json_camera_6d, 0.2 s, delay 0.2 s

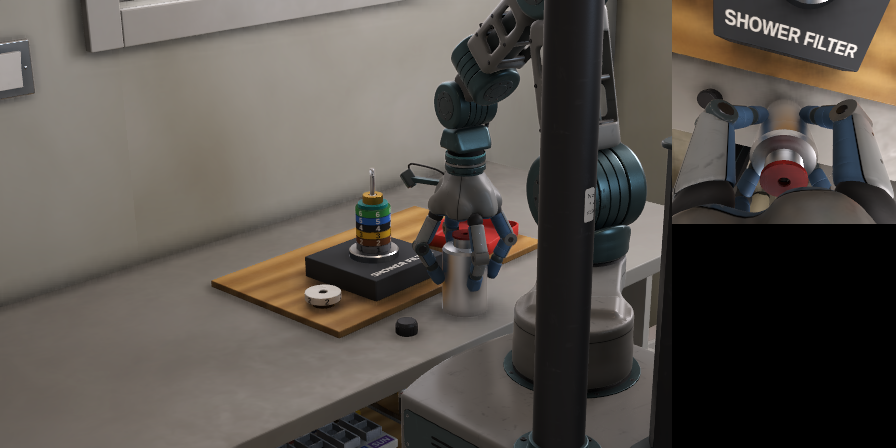R 196 71 1703, 3 94 33, 98 -10 19, 62, tips 0 -40 156, 40 0 157, 0 41 157, -41 0 157. Base. Camera 702, -3 -94 -33
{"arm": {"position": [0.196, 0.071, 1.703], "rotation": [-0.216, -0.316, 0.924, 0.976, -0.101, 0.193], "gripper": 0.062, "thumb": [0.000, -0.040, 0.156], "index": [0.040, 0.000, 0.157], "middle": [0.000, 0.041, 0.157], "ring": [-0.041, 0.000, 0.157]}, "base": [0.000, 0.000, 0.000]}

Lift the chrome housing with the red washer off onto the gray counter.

{"arm": {"position": [0.196, 0.072, 1.703], "rotation": [-0.217, -0.317, 0.923, 0.976, -0.102, 0.194], "gripper": 0.070, "thumb": [0.000, -0.045, 0.156], "index": [0.045, 0.000, 0.157], "middle": [0.000, 0.045, 0.157], "ring": [-0.045, 0.000, 0.157]}, "base": [0.000, 0.000, 0.000]}
